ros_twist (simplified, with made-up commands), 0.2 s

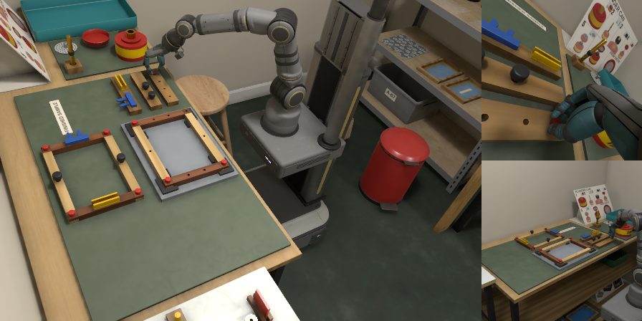R 450 -275 41, 0 0 -100, 82 -58 0, 8, tips 13 29 104, 20 48 105, 6 51 105. Base. Camera 960 970 985, -43 -56 -71, -86 50 13

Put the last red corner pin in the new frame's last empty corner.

twist: {linear: {x: -0.003, y: -0.004, z: 0.020}, angular: {x: 0.00, y: 0.00, z: 0.00}}
gripper: {position: 0.000}
thumb: {thumb_x: 0.002, thumb_y: 0.018, thumb_z: -0.006}
index: {index_x: -0.001, index_y: -0.010, index_z: -0.004}
middle: {middle_x: -0.004, middle_y: -0.006, middle_z: -0.001}
cmd_vel: {linear: {x: 0.000, y: 0.000}, angular: {z: 0.00}}
